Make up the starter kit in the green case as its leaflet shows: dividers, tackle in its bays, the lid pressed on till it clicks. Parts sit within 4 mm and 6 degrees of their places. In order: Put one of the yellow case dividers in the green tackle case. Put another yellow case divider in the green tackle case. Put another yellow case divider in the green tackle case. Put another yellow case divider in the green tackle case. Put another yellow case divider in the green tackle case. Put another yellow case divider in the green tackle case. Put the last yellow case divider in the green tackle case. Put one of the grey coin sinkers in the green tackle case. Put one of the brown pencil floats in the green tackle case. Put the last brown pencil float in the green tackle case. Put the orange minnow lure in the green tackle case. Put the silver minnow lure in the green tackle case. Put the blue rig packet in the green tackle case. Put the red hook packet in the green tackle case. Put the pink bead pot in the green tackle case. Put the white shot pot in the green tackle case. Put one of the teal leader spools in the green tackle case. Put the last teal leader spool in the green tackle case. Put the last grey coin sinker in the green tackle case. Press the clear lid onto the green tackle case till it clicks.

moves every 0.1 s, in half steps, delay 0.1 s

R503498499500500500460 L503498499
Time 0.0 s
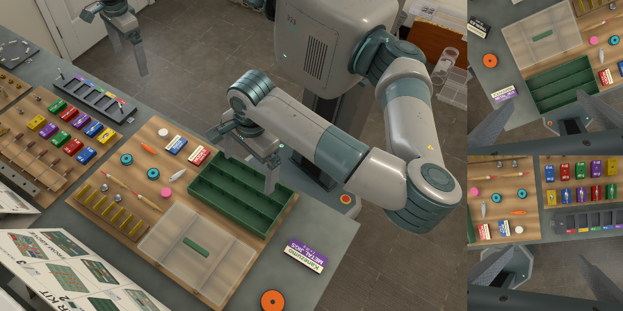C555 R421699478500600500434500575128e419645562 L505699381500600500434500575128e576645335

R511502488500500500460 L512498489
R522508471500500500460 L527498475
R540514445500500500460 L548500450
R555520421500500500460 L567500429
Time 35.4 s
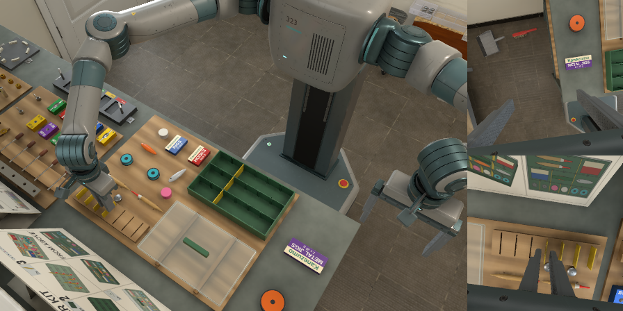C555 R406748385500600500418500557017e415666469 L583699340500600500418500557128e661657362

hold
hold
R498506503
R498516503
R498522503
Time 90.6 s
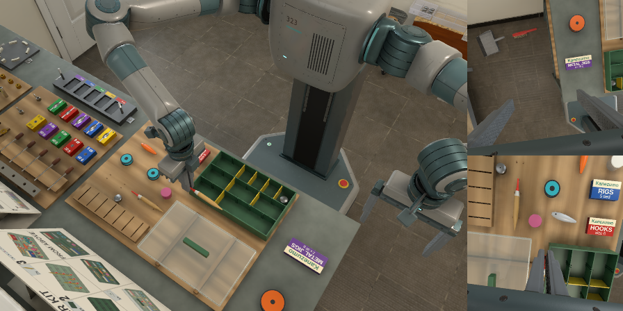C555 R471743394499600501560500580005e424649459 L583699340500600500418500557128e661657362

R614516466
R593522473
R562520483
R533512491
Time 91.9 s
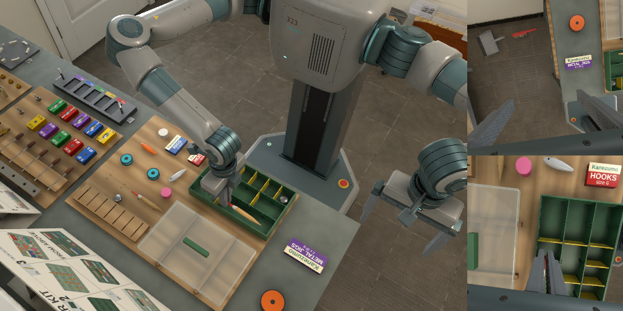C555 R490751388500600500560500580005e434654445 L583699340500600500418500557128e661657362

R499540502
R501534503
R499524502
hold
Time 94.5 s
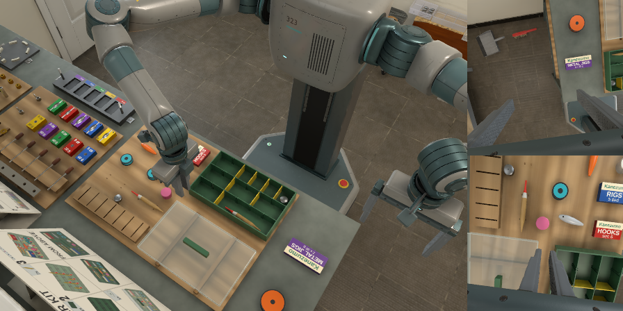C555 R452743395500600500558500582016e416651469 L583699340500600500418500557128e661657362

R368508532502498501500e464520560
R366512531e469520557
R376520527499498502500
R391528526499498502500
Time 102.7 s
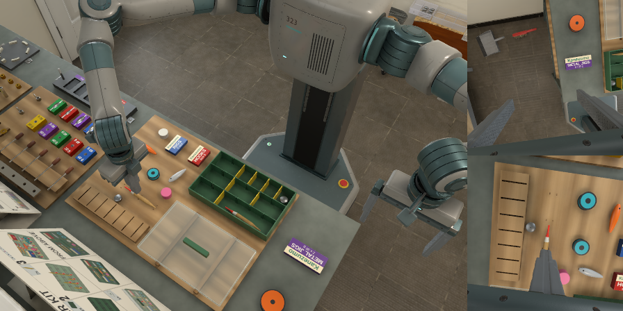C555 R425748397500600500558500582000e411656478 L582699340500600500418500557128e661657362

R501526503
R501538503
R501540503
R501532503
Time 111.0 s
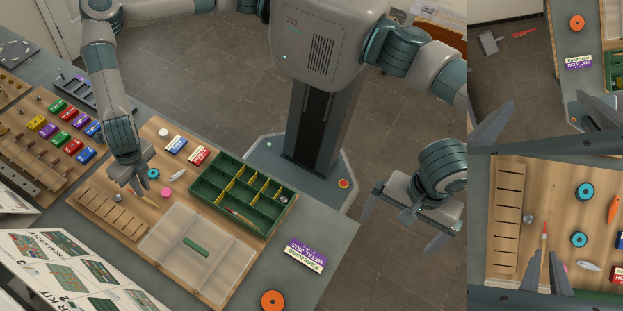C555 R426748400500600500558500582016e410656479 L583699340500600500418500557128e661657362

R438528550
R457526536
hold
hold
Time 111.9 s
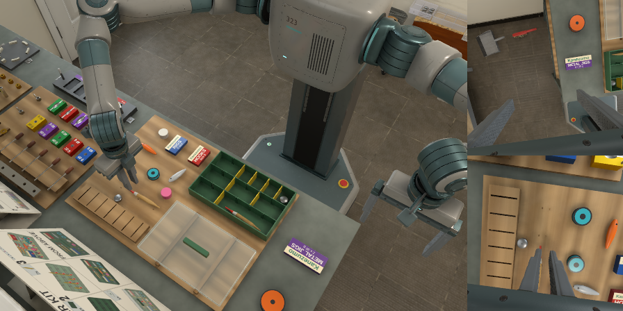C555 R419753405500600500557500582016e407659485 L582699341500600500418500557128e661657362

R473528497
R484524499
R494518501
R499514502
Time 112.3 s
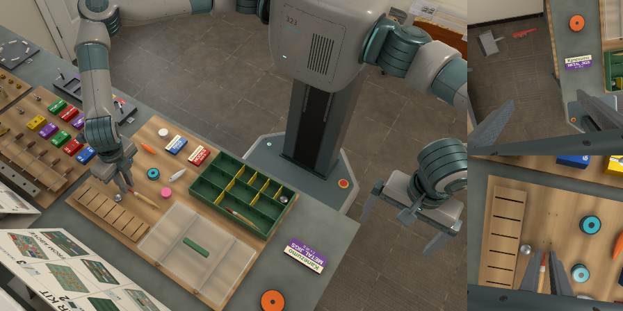C555 R416757404500600500553499585016e407662484 L582699340500600500418500557128e661657362

hold
hold
hold
R501500503
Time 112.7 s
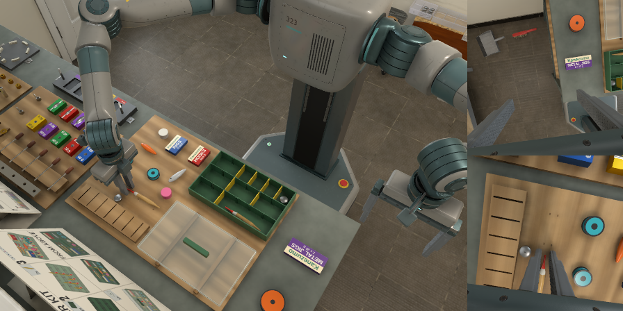C555 R416758404500600500553500585016e408663484 L582699340500600500418500557128e661657362

hold
hold
R501498503500500500490
hold
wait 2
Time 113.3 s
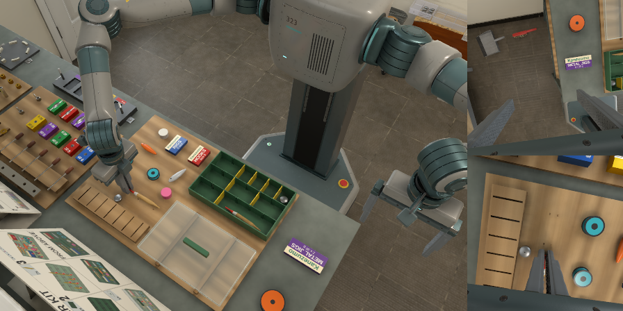C555 R416758404500600500553500585005e407663484 L582699340500600500418500557128e661657362

R499490502
R499478502
R499458502e502476501
R501440503e503466499
R517434499
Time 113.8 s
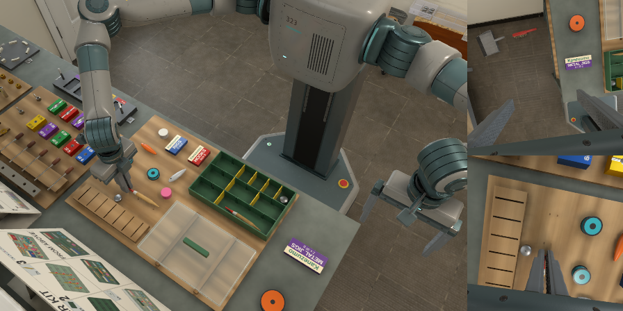C555 R415753404500600500553500585005e407659485 L582699340500600500418500557128e661657362

R547438495
R580450489502500501500
R605462484502500504500
R620472482
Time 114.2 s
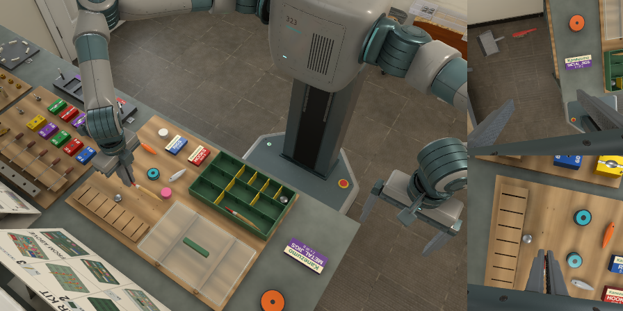C555 R424745403499600500553500585005e409654482 L582699341500600500418500557128e661657362

R626478481502500504500
R629484480503500502500e540478426
R629488480503500502500e547480419
R629492480503500502500e552480419
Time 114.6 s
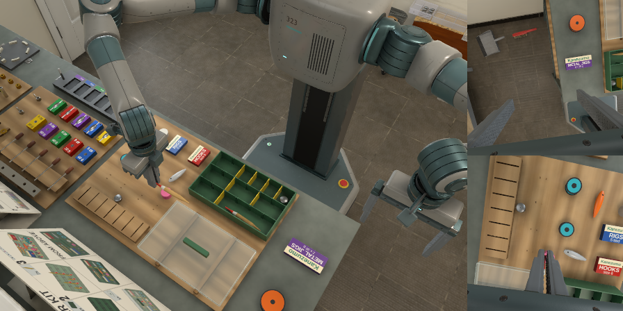C555 R447741398497600502553500585005e415649471 L582699340500600500418500557128e661657362

R629494480502500504500
R629496480502500504500
R629498483502498504500
R628502482502500504500
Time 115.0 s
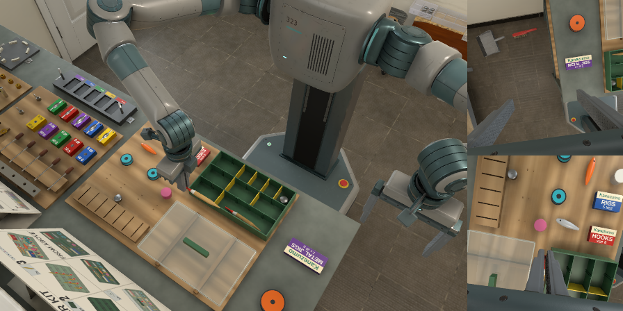C555 R468741394494600504553500585005e425647458 L583699340500600500418500557128e661657362

R628508482502500504500
R615514483
R593522487502500501500
R562520493
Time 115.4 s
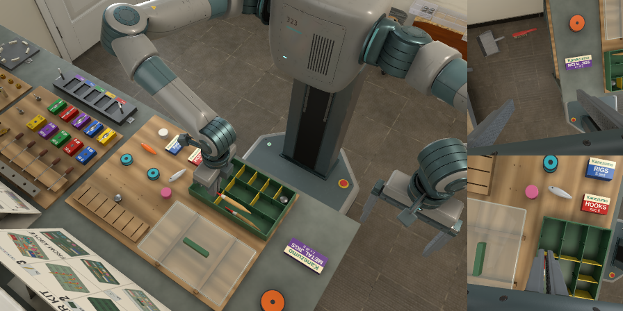C555 R486743392492600505553500585005e436648445 L583699340500600500418500557128e661657362

R533514498
hold
hold
hold
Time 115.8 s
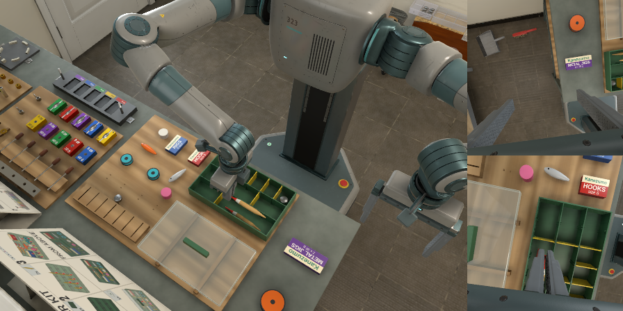C555 R492745391492600506553499585005e439649442 L582699340500600500418500557128e661657362

hold
R499516502
R499532502e507516490
R498546503500498500500e505528489
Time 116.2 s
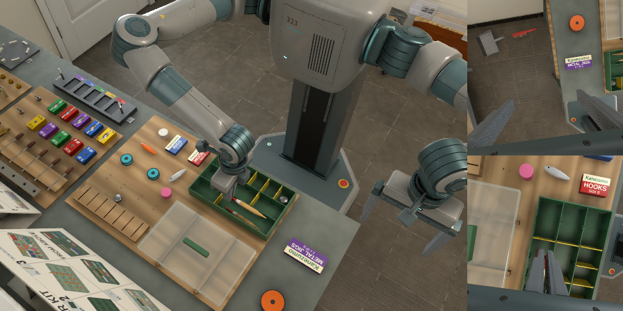C555 R492748391492599506553499585005e439651442 L583699340500600500418500557128e661657362

R499548502e505530489
R501540503
R501528503
hold
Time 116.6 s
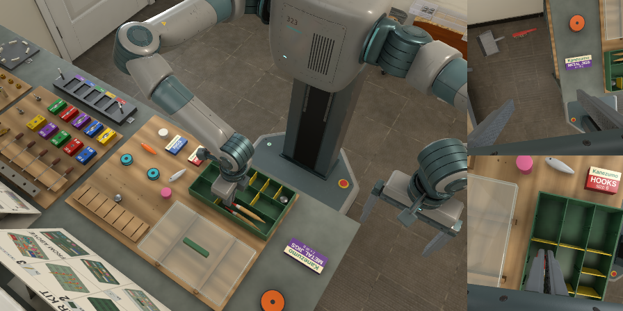C555 R492754390492599506552499585005e440654440 L583699340500600500418500557128e661657362

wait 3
R501498503500500500510
R501498503500500500507
hold
hold
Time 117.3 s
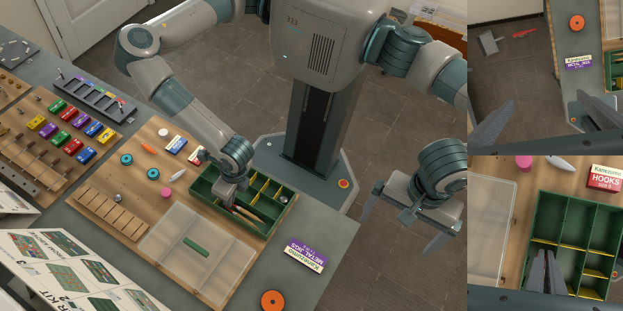C555 R492755391492599506552499585005e440655440 L583699340500600500418500557128e661657362

hold
hold
hold
R498488503
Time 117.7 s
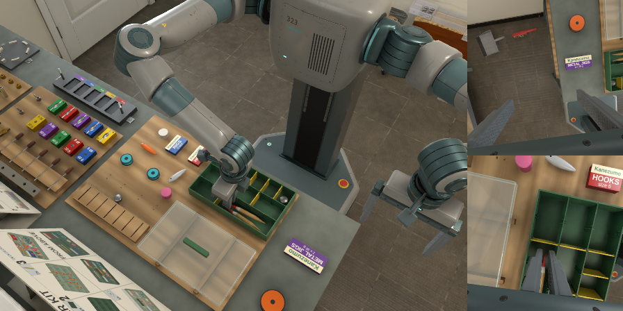C555 R492755391492599506552499585012e440655440 L583699340500600500418500557128e661657362

R498476503
R499460502
R497450505500502500500
R482448517500514500500
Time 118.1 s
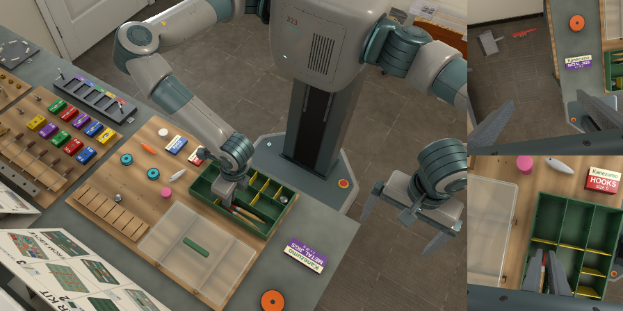C555 R492750391492600506552499585012e439652441 L583699340500600500418500557128e661657362

R463456533500528500500
R444468547498550499500
R432476558498570499518
R426484564498592499500e439478573
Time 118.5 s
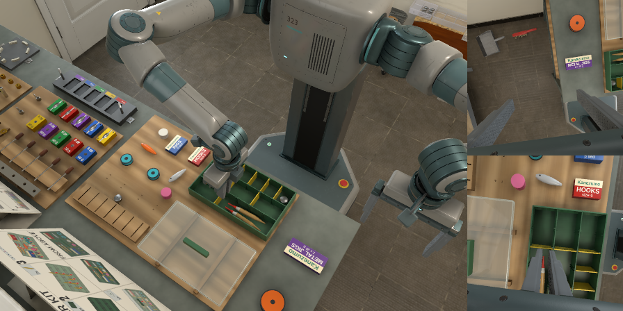C555 R484744397494600507571500570024e432647449 L583699340500600500418500557128e661657362

R425488565497608498500
R426490564496618499500
R424494563496622499500
R424496563497624501500e445488589
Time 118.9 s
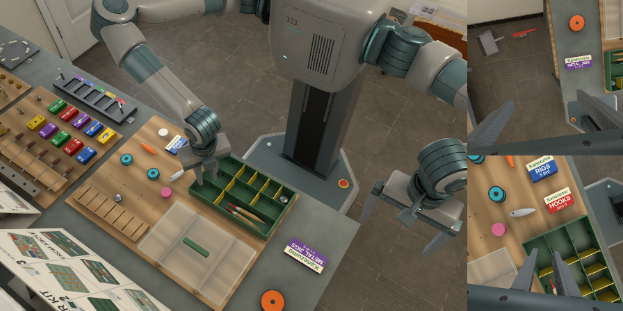C555 R472743407499600507599500514030e421644463 L583699340500600500418500557128e661657362

R423498564497626501500e449488591
R423498564497626501500e454486594
R422498563497624501500
R422500563499624502500
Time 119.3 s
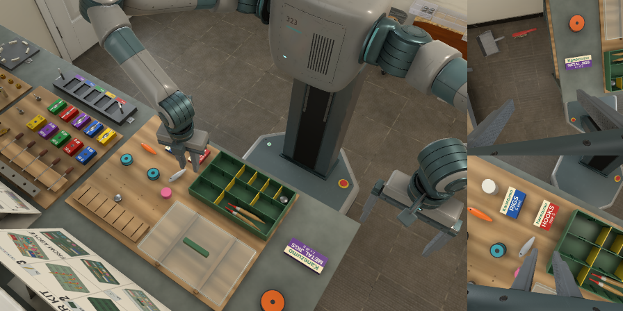C555 R459743417503600504583500445030e413642480 L583699340500600500418500557128e661657362

R421502560498624503500
R422504563499624504500e470494591
R422504563499624504500e470514591
R422506563499624504500e470526595
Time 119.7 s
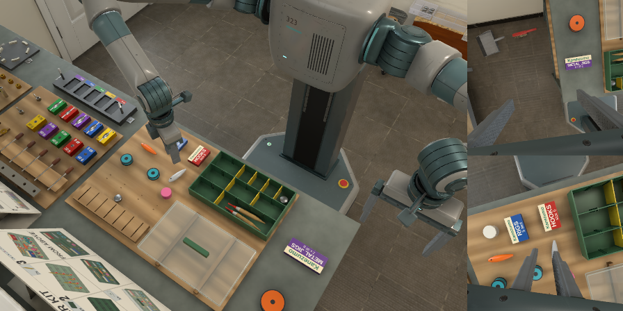C555 R446743427503600500527500404030e407642496 L582699340500600500418500557128e661657362

R422510563502624504500
R422512563502614504500
R423514561502598504500e482530584
R432520555501576503500e485544572
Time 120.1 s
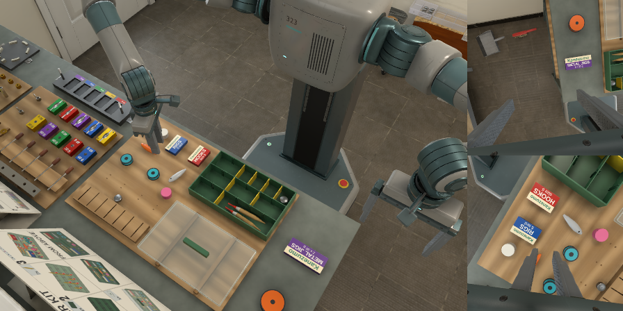C555 R433745437501600500462500407030e403647511 L582699341500600500418500557128e661657362

R443528549501558503500
R462534532502536501500
R481536518
R494526506
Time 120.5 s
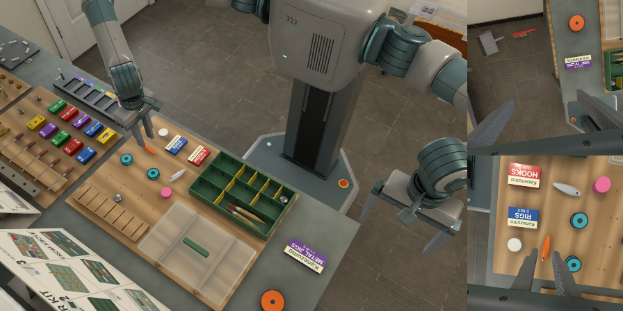C555 R425750443501600500440500420030e402653519 L582699341500600500418500557128e661657362

hold
hold
hold
hold
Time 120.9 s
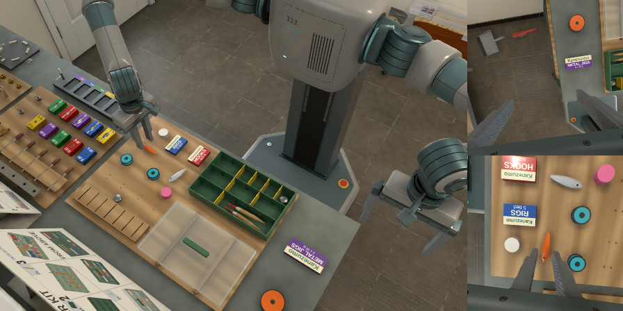C555 R425752443501600500439501421030e402654519 L582699341500600500418500557128e661657362

R499512502
R499524502
R499528502
R499524502499502502500
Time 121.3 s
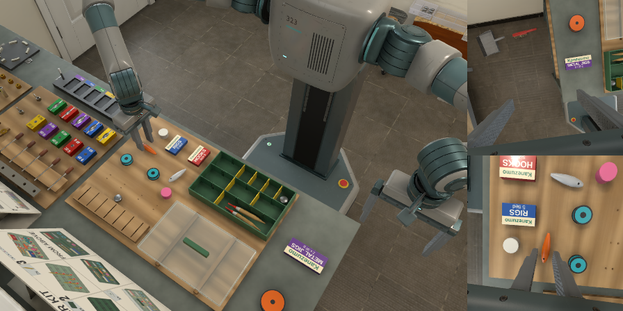C555 R425756443501600500439501421030e401655518 L582699341500600500418500557128e661657362

R500518500
R502514501
R502508501500500500500
hold
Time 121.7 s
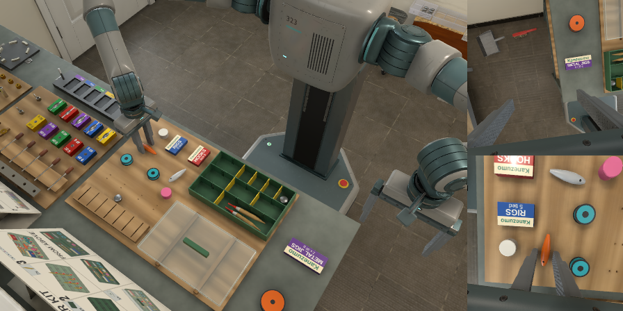C555 R425758443500600500439500421030e401657518 L582699341500600500418500557128e661657362

hold
hold
R501500503500500500484
hold
hold
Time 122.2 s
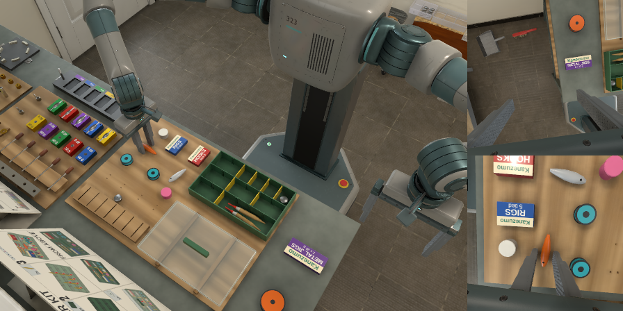C555 R425758443500600500439500421016e401657517 L582699341500600500418500557128e661657362

hold
R501496503
R501484503
R500468500
R500448500
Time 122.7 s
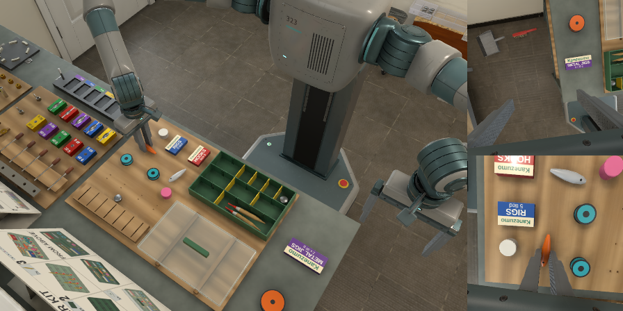C555 R425756443500600500439500421016e401656518 L582699341500600500418500557128e661657362

R506436499500498500500e503466509
R524438490500486500500
R547448476500472500500
R569464462500450500500
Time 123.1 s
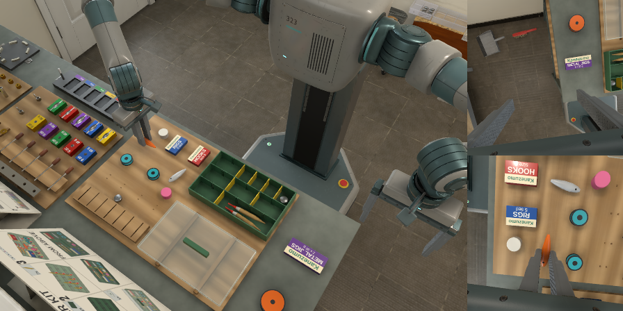C555 R429746440500600500446500416016e402651517 L582699341500600500418500557128e661657362

R583474452500432500500
R591482448500410500500e515478409
R593486447500394500500
R595488448500382500500
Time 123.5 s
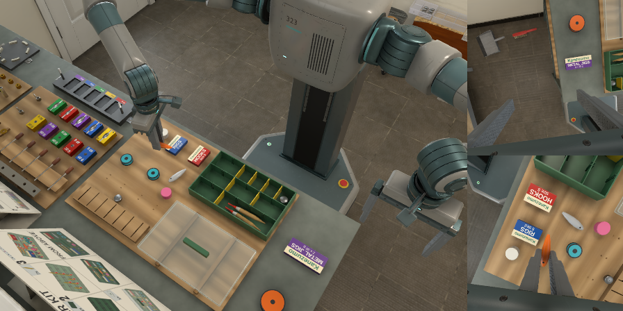C555 R442743433500600500487500401016e404647503 L582699340500600500418500557128e661657362

R597490449501378498500
R595494448501378498500e529496399
R596496446499378497500e534496400
R596496446499378497500e537498402
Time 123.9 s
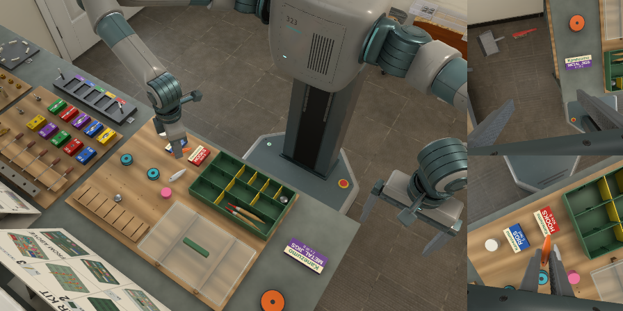C555 R457742424500600501554501416016e409646487 L582699340500600500418500557128e661657362

R596496446498378499500e540502404
R595498448498376499500e545506405
R595500448498376499500e549508405
R595500448498378499500e552512407
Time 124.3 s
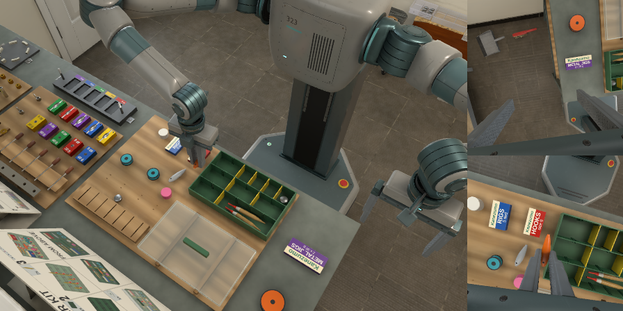C555 R473742414500600501596501471016e416646470 L583699340500600500418500557128e661657362

R593502447498378499500e556514410
R595504448501378498500e560514410
R595506448501378498500e562518414
R595510448498388499500e568518416
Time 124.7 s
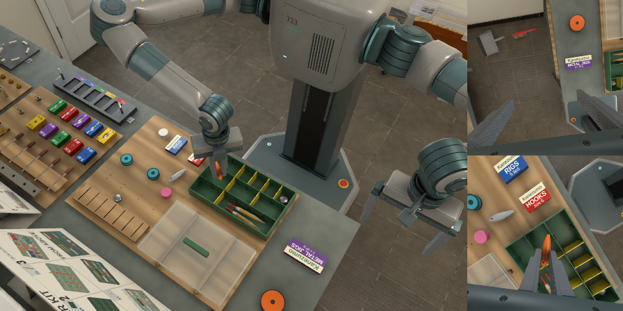C555 R489743405500600501592500540016e427648455 L583699340500600500418500557128e661657362

R591514450498402499500e566522424
R576518459498424499500
R556520470498444499500
R533516483498466499500
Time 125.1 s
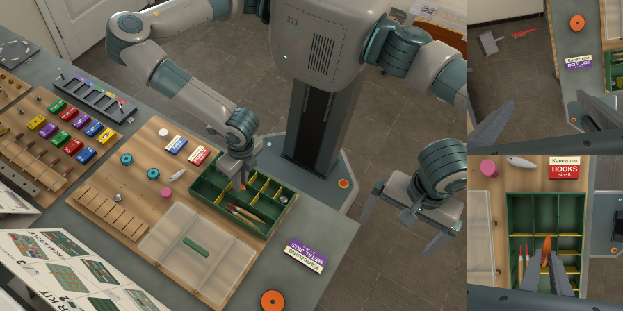C555 R503746397500600501560500580016e436651444 L583699340500600500418500557128e661657362

hold
hold
hold
hold
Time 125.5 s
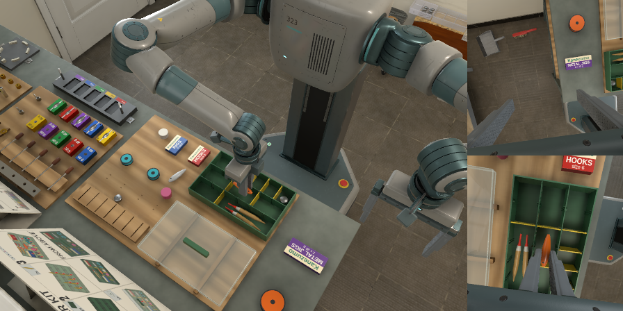C555 R504747396500600500556500583016e438653442 L583699340500600500418500557128e661657362

R499504502
R499512502500498500500
R499524502
R501534503
R501540503
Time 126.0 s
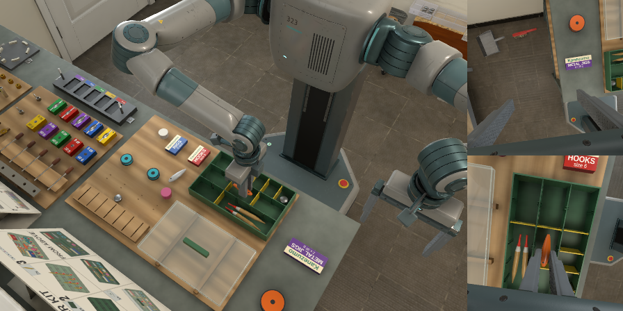C555 R504752396500600500556500583016e438655442 L583699340500600500418500557128e661657362

R501540503
R501532503
R501524503
hold
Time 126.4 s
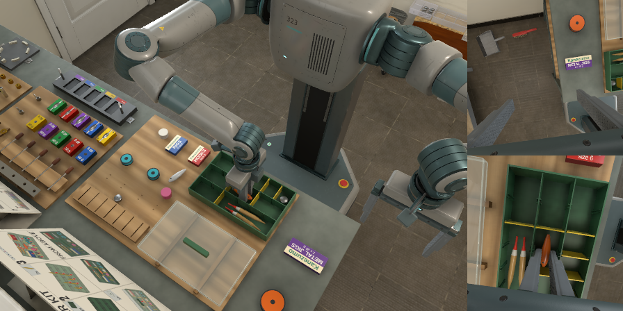C555 R504757396500600500556500583016e438659441 L583699340500600500418500557128e661657362

hold
R499500502
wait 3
R501498503500500500503
hold
R501496503
R501484503
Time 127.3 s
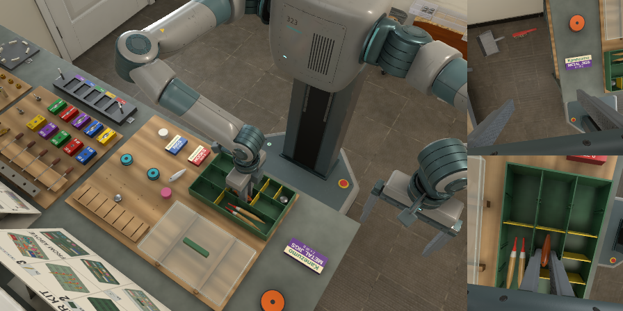C555 R504758396500600500556500583016e438660441 L583699340500600500418500557128e661657362

R499470502
R499450502
R494438506500504500500
R472436513500520500500
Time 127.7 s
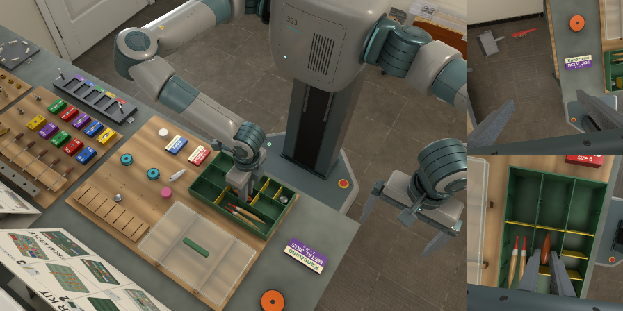C555 R504752396500600500556500583019e438656442 L583699340500600500418500557128e661657362

R442444522500542500500e460458545
R412460530500572500500e442464565
R392472539500598500511
R383484542500614500500
